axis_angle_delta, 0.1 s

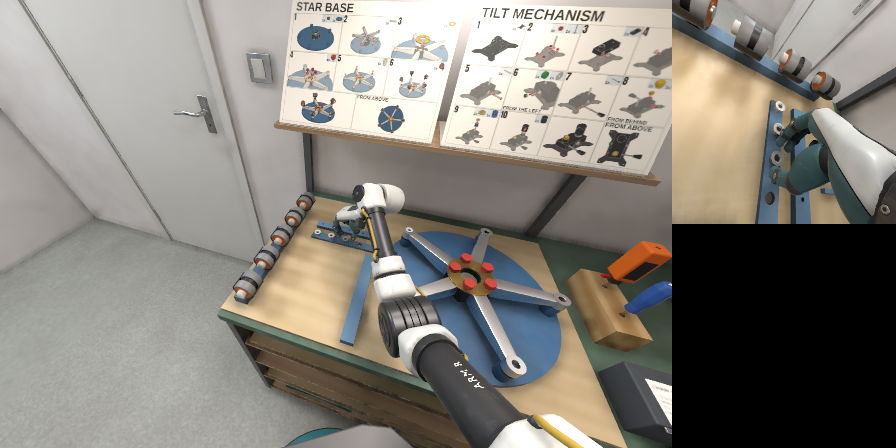R 673 -190 49, 2 1 -100, 75 67 2, 28, tips 15 26 124, 23 68 125, 6 68 125, -10 40 66, -21 39 60. Base. Head -13 35. Camera 140 -22 608, 72 -18 -67, -22 -98 3

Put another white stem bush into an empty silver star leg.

position: -0.1 0.0 -1.0; rotation: 0.22 -0.84 -0.49 0.1; gripper: 2.8; thumb: 0.0 0.1 0.0; middle: 0.0 0.0 0.0; ring: 0.0 0.0 -0.1; little: 0.0 0.0 0.0
